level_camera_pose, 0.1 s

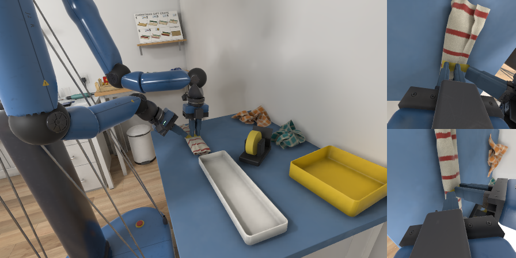R -76 352 719, 64 72 26, 67 -69 28, 0. L -30 360 735, -13 99 -5, -93 -14 -34, 15. Base. Camera 397, -4 42 91, 100 10 0
R481588430564572526567431528000 L492590434487599495407486466015 B500500500

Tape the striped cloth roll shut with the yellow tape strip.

R482589430564572526567431527000 L492591434487599496407486466015
